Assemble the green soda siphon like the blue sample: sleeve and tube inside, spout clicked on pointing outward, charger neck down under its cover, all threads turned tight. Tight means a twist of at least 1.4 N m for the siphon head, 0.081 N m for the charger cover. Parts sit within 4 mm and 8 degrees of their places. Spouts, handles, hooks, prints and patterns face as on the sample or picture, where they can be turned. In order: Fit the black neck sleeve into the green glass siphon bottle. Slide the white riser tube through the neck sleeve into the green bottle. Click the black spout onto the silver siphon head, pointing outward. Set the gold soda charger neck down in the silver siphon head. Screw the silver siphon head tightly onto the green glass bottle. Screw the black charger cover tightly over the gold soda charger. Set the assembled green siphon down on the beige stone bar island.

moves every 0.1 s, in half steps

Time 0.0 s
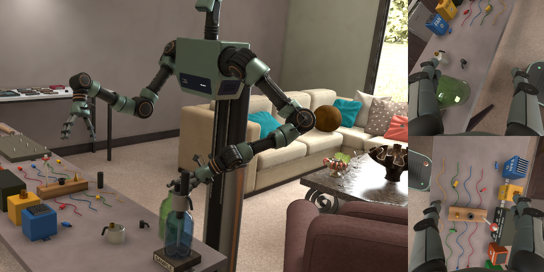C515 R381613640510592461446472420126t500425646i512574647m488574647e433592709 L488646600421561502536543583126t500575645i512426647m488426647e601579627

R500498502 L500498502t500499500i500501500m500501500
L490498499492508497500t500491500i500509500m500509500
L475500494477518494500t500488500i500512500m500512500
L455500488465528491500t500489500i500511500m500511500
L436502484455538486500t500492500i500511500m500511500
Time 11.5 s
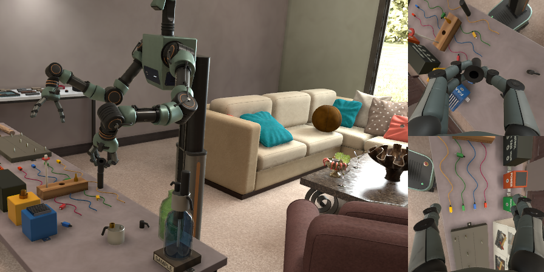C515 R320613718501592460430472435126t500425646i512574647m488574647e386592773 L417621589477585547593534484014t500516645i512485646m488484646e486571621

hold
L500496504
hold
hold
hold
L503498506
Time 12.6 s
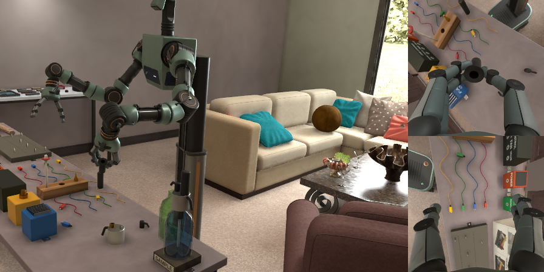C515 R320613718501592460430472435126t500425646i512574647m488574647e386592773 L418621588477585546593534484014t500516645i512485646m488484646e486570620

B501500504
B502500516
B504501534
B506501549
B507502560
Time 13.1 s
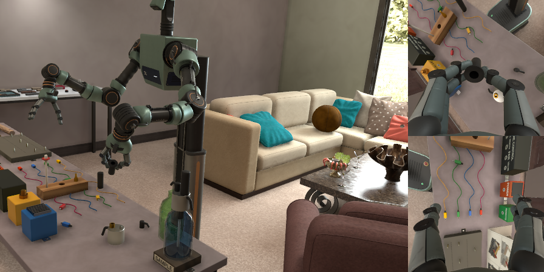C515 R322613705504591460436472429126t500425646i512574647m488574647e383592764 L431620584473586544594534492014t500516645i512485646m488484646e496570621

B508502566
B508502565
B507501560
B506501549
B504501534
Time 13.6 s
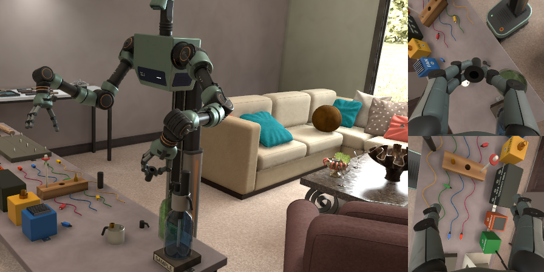C515 R332613672512592462452472417126t500425646i512574647m488574647e379592742 L464621577464585538593534512014t500516645i512485646m488484646e521570628

B502501517
hold
hold
hold
hold
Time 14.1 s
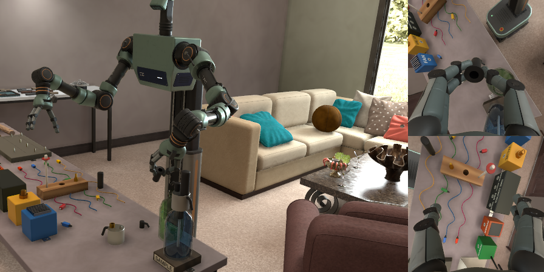C515 R335613666514592462456472415126t500425646i512574647m488574647e379592739 L471620576462585536593534516014t500516645i512485646m488484646e524570629

hold
L514490495491502493500
L529482487482504484500
L541478482474508476500
L543480482469510471500
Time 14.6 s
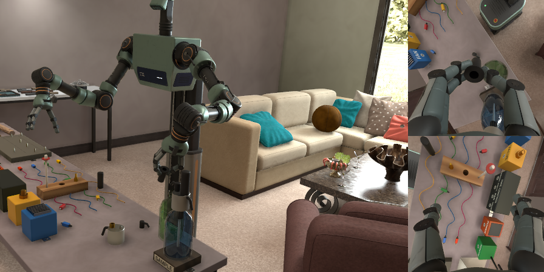C515 R335613665514592463456472415126t500425646i512574647m488574647e379592739 L475619574470591529595528512014t500516645i512485646m488484646e528567629

L537486485467510469500
L531492487467510469500
L519500492474510476500
L512506497480508482500
L504508502489504489500
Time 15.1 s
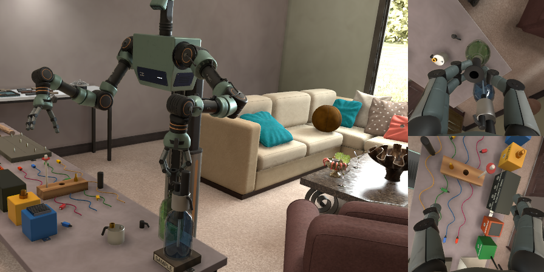C515 R335613666514592462456472415126t500425646i512574647m488574647e379592739 L484618569497600503600503497014t500516645i512485646m488484646e533565631

L502506504495502494500
R500498504
hold
hold
hold
L500498504
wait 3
L501502506496500504500
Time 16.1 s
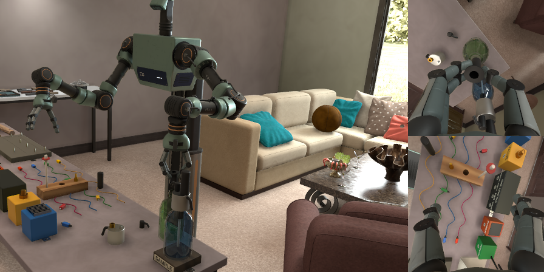C515 R335613666514592462456472415126t500425646i512574647m488574647e379592739 L484619569500600501600500496014t500516645i512485646m488484646e533566631

L503508506495500507500
L505514506495500509500
L505516506495500509500
L503518506497500506500
L500518504
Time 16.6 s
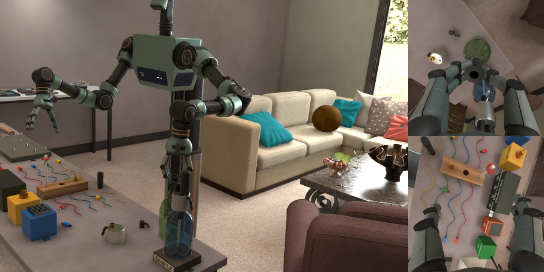C515 R335613666514592462456472415126t500425646i512574647m488574647e379592739 L484623569494600497600506496014t500516645i512485646m488484646e539562633

L500522504
L500526504
L500524504
L500518504t500490497i500508497m500512495
L500508504
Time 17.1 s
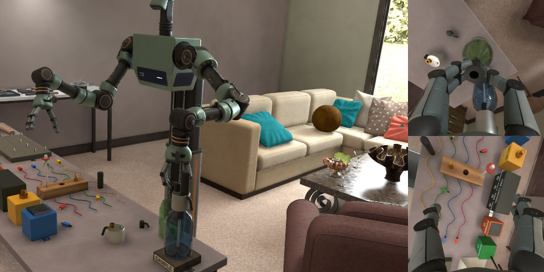C515 R335613666514592462456472415126t500425646i512574647m488574647e379592739 L484630569493600497600507496014t500516645i512485646m488484646e537567635

hold
L500498504
hold
Lt500507500i500495500m500495500
Lt500506499i500496499m500496499
Lt500504498i500496499m500496499
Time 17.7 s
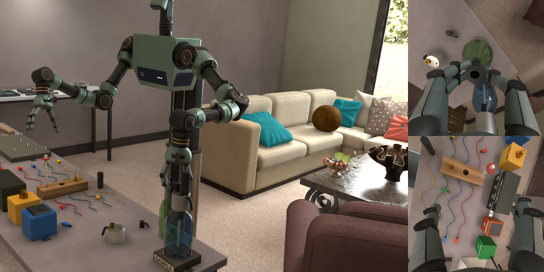C515 R335613666514592462456472415126t500425646i512574647m488574647e379592739 L484631569493600497600507496020t500520645i512483646m488482646e536568635

Lt500507499i500495499m500495499
Lt500508501i500493501m500494501
Li500492501
Lt500503501i500491501
Li500493501
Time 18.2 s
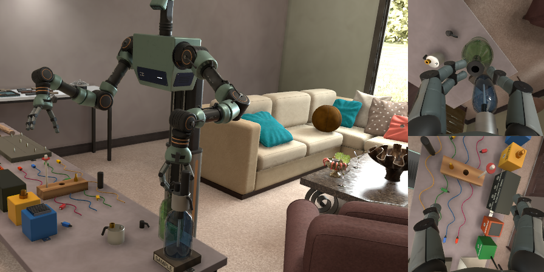C515 R335613666514592462456472415126t500425646i512574647m488574647e379592739 L484631569493600497600507496036t500529645i512474646m488476646e536568635

Li500495501
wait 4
L502496502
hold
hold
hold
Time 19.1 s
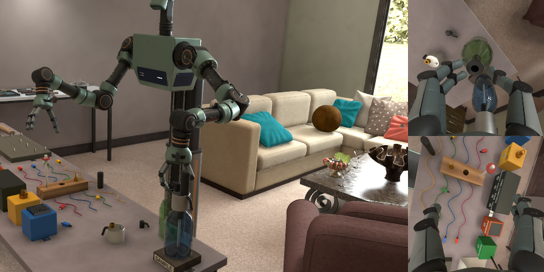C515 R335613666514592462456472415126t500425646i512574647m488574647e379592739 L484631569493600497600507496039t500529645i512469647m488476646e536567635

L498492504t500509501i500494500m500488501
L498486504t500512501i500491500m500485501
L497474506502498502500t500510500m500487500
L491464509506494503500
L475458514514488505500
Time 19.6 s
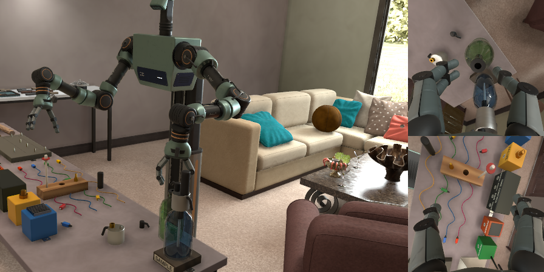C515 R335613666514592462456472415126t500425646i512574647m488574647e379592739 L483625570492600500600508500062t500540646i512461647m488461647e537565633

L456462520523482506500t500501500
L432474530527480512500
L415488536529480513500
L401500541528482516500
L396508546524484518500
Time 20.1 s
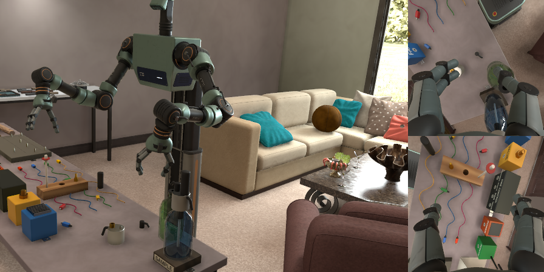C515 R335613666514592462456472415126t500425646i512574647m488574647e379592739 L464621577480596521597516518063t500541646i512461647m488460647e520575631

L398516545520488518500
L398520547518490518500
L398520549514490517500
L400522549514488517500
L398522551514488519500
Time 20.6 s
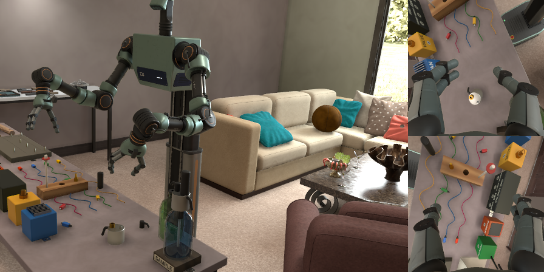C515 R335613666514592462456472415126t500425646i512574647m488574647e379592739 L433627591461586533590528533063t500541646i512461647m488460647e504586635

L398520553514488519500
L401518555514486521500
L403518555516486521500
L403518559518484520500
L403514561520482518500
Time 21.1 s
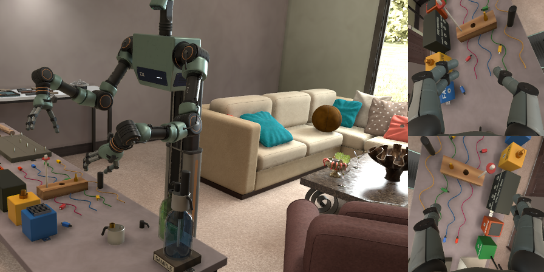C515 R335613666514592462456472415126t500425646i512574647m488574647e379592739 L406632606442572539579537549063t500541646i512461647m488460647e491594645

L407512561522480518500
L403510563526476520500
L403508565532474521500
L405506565538472521500
L407508563546470518500
